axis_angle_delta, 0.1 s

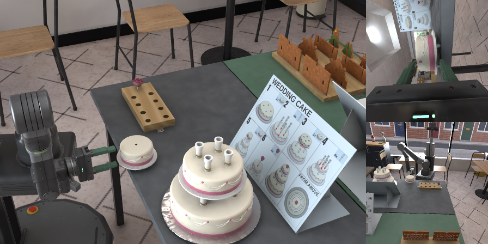R 326 -129 818, 95 31 0, 0 0 -100, 56. Base. Camera 465 -1424 1913, 6 80 -60, 100 -7 0

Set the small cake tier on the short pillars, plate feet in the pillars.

position: 1.0 0.4 0.1
